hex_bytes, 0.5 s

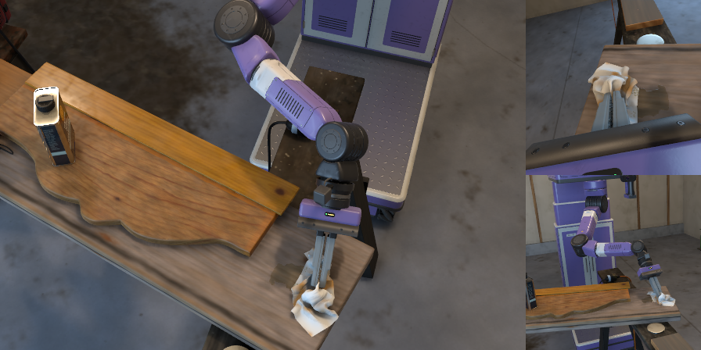R 101 1142 543, -15 67 -73, -98 0 20, 3. Camera 1959, 0 83 56, 100 0 0

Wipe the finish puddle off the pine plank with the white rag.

926928942800800800F44
